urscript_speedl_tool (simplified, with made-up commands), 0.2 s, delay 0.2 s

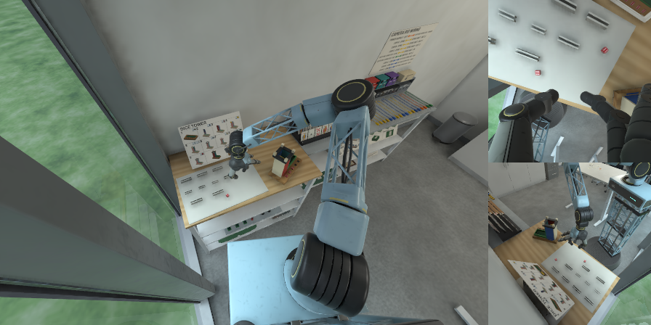R -23 902 609, 1 100 8, 72 -7 69, 40, tips 0 -32 176, 30 124 157, 0 30 178, -30 124 157. Camera 1080, 0 80 60, 100 0 0

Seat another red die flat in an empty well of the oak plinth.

speedl(in_tool([0.001, -0.162, 0.167, 0.00, 0.00, 0.00]), a=5)
rq_move(188)
set_thumb([0.000, 0.000, 0.000])
set_index([0.000, 0.000, 0.000])
set_middle([0.000, 0.000, 0.000])
set_ring([0.000, 0.000, 0.000])
